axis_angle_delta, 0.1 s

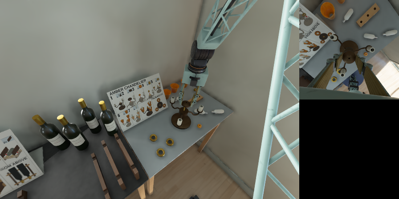R 677 164 211, -1 1 -100, 0 -100 -1, 56. Base. Camera 59 233 780, 69 20 -69, 28 -96 0

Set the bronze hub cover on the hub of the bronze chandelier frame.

position: 0.0 0.0 0.0; rotation: -0.80 -0.60 0.04 0.4; gripper: 5.4
base: 0.0 0.0 0.0
